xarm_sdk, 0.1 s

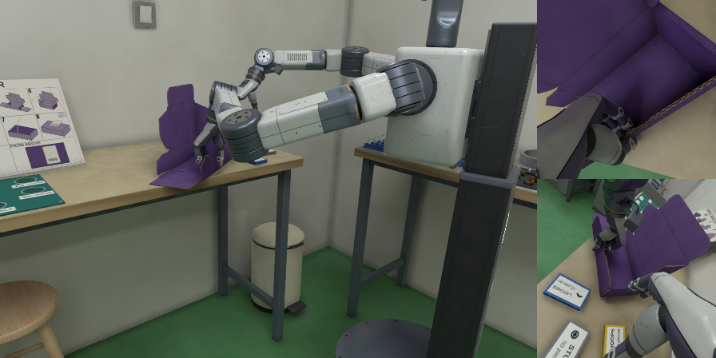R 677 3 949, -1 -4 -100, 24 97 -4, 96, tips 15 -12 123, 21 105 124, 4 107 126, -12 107 122, -28 104 102. L 612 212 837, -33 -14 -93, -86 -37 36, 0, tips 17 -39 123, 22 -52 123, 4 -54 122, -13 -58 120, -27 -56 109. Camera -229 1095 1186, 56 -77 -31, -80 -59 3
right.set_servo_cartesian([677.4, 3.3, 949.5, -177.6, -0.1, 166.0])
right.set_gripper_position(850)
right.move_thumb(14.8, -11.8, 122.9)
right.move_index(21.5, 105.2, 124.4)
right.move_middle(4.4, 106.6, 125.8)
right.move_ring(-12.3, 106.6, 121.8)
right.move_little(-28.2, 104.4, 102.2)
left.set_servo_cartesian([612.3, 212.3, 836.7, 159.1, -0.2, -66.8])
left.set_gripper_position(0)
left.move_thumb(16.6, -39.1, 123.2)
left.move_index(22.2, -52.0, 122.9)
left.move_middle(4.1, -53.7, 122.3)
left.move_ring(-12.7, -58.5, 120.1)
left.move_little(-27.2, -55.5, 109.1)

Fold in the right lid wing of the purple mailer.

right.set_servo_cartesian([677.6, 3.2, 949.3, -177.6, -0.1, 166.0])
right.move_thumb(14.8, -11.9, 122.9)
right.move_index(21.4, 105.3, 124.5)
right.move_middle(4.4, 106.7, 125.7)
right.move_ring(-12.2, 106.7, 121.7)
right.move_little(-28.2, 104.2, 102.1)
left.set_servo_cartesian([612.3, 211.9, 836.4, 158.7, -0.2, -66.8])
left.set_gripper_position(10)
left.move_thumb(16.9, -36.9, 123.3)
left.move_index(22.2, -54.2, 122.9)
left.move_middle(4.0, -55.7, 122.3)
left.move_ring(-12.7, -60.4, 120.1)
left.move_little(-27.2, -57.5, 109.1)
